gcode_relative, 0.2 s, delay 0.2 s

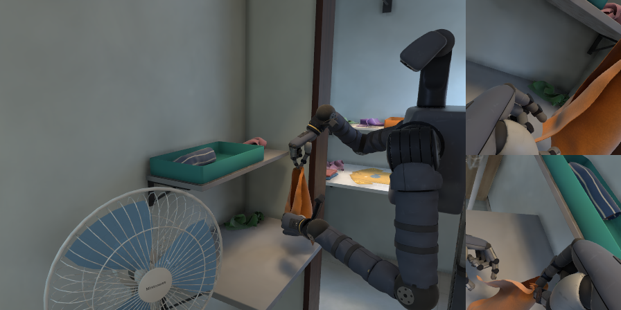R 464 -92 1112, 0 0 -100, 72 69 0, 0, tips 14 41 123, 17 54 124, 7 45 62, -10 43 56, -22 42 51. L 445 -24 916, 18 -90 -41, -98 -15 -10, 22, tips 16 -21 124, 16 -73 125, 6 -44 74, -10 -40 66, -21 -39 59. Base. Camera 19 1109 1419, 52 -83 -21, -85 -53 0

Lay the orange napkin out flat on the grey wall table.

T2 G91 G1 X0.0 Y0.0 Z0.0 A0.0 B0.0 C0.0 S7.0
T2 M100 (thumb) 1.1 -12.9 -3.0
T2 M100 (index) 2.1 11.5 -2.9
T2 M100 (middle) 0.0 0.1 -2.0
T2 M100 (ring) 0.0 0.1 -1.7
